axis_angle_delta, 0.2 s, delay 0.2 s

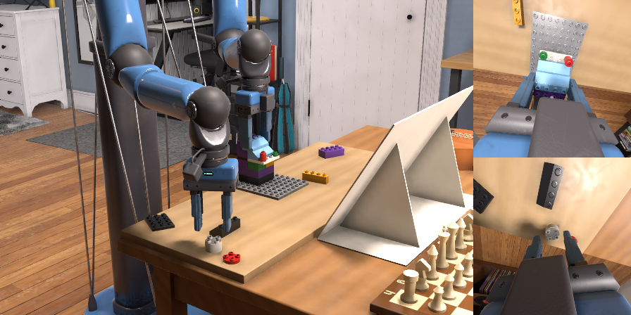R 471 -340 72, 0 0 -100, 86 51 0, 44. L 317 0 128, 1 0 -100, 0 -100 0, 63. Base. Camera 1198 -1174 561, -59 74 -31, 78 62 -1

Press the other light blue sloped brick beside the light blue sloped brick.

right position: 0.1 0.0 0.0; rotation: 0.38 0.92 0.00 0.1
left position: 0.0 0.0 -0.1; rotation: 0.32 0.95 0.01 0.4; gripper: 7.8
base: 0.0 0.0 0.0
